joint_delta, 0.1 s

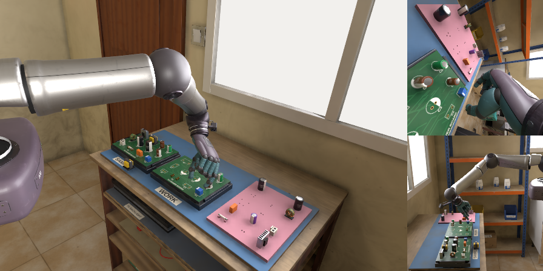R joints 0 88 51 59 -84 102 114, 555 98 894, -47 -17 -86, 34 -94 0, 31, tips 15 15 124, 15 79 125, 6 43 74, -10 40 66, -21 39 60. Torso joints 832. Camera 216 -527 1407, 43 78 -45, 89 -46 6

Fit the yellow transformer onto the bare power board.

R446473478522568505547501t500500500i500500499m500500500r500500500l501500499
